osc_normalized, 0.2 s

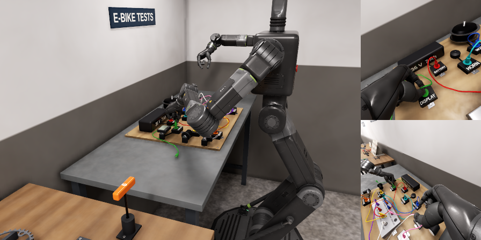R 428 -400 1113, -29 50 -82, 86 50 0, 12, tips 15 28 124, 15 66 125, 6 43 74, -10 40 66, -21 39 59. L 458 20 899, -1 -28 -96, -100 9 -1, 0, tips 13 -42 124, 18 -51 125, 6 -44 67, -9 -40 59, -21 -40 53. Base. Camera -79 1299 1421, 35 -87 -35, -93 -37 -2

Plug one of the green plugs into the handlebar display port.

[0.000, 0.000, 0.000, 0.000, 0.000, 0.000, 0.74, 0.000, 0.000, 0.000, 0.000, 0.000, 0.000, 0.000, 0.000, 0.000, 0.000, 0.000, 0.000, 0.000, 0.000, 0.000, 0.000, 0.000, 0.000, 0.000, 0.000, 0.000, 0.99, 0.004, -0.020, -0.008, 0.004, 0.024, -0.008, 0.000, 0.000, -0.012, -0.006, -0.006, -0.009, -0.001, -0.007, -0.005, 0.000, 0.000, 0.000]
